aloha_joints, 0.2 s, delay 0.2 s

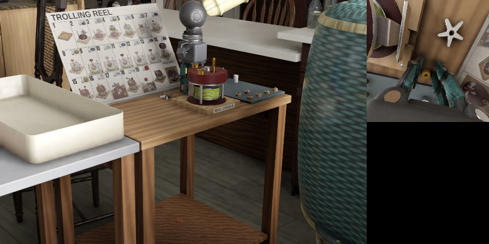R joints 130 36 45 109 -64 -64 -30, 704 -161 22, 1 1 -100, 100 -9 1, 31. Torso joints 438. Camera -363 1101 473, 62 -71 -33, -75 -66 1
[2.264, 0.624, 0.793, 1.909, -1.116, -1.117, -0.518, 0.28, 0.438]

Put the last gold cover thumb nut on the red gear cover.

[2.265, 0.650, 0.793, 1.914, -1.128, -1.130, -0.528, 0.28, 0.439]
